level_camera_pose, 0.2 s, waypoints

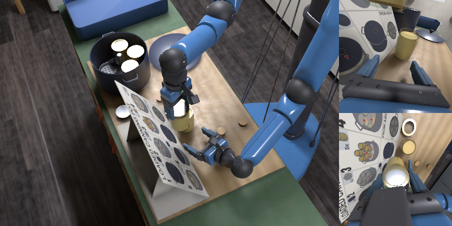R -39 1037 741, 2 100 0, 66 -1 75, 68. L 17 1238 739, -65 32 69, 73 0 69, 86. Base. Camera 1288, -5 82 57, 100 6 0
R490759435502600500566499575068 L504809435435532569573500569086 B500500500

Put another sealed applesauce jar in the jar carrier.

R481748436501600499576500564059
